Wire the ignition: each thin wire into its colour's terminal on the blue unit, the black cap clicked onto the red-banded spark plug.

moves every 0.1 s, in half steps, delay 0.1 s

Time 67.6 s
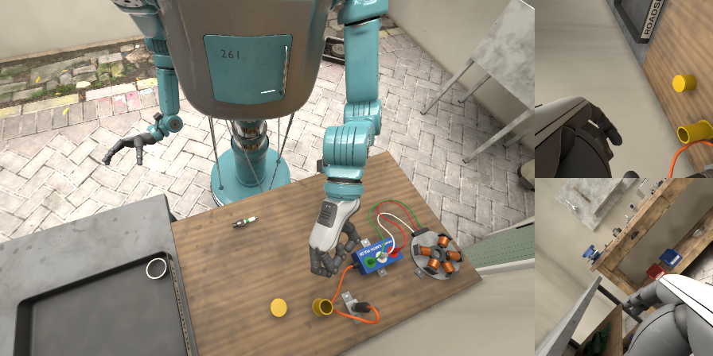C562 R385680358492499400401507508096t515488623i521606624m504606625e420622438 L541620269551571452569498572022t516478606i517427608m506456574e567620360

hold
hold
hold
hold
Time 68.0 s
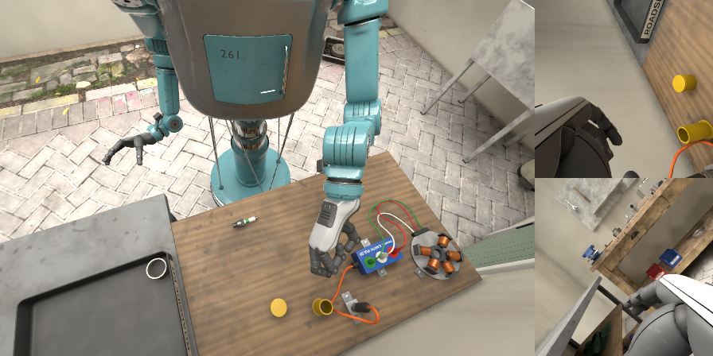C562 R385680358492499400401507508096t515488623i521606624m504606625e420622438 L541620269551571452569498572022t516478606i517427608m506456574e567620360

hold
hold
hold
hold
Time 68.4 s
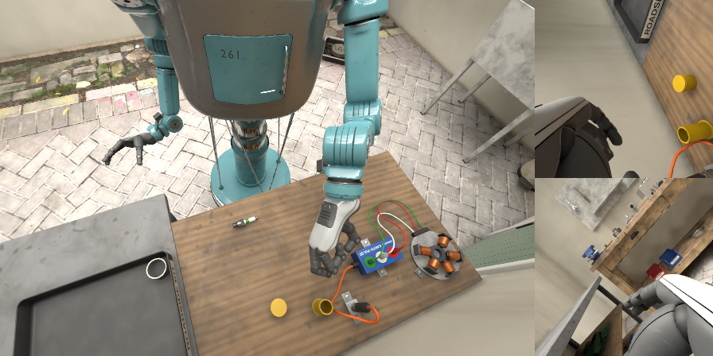C562 R385680358492499400401507508096t515488623i521606624m504606625e420622438 L541620269551571452569498572022t516478606i517427608m506456574e567620360

done
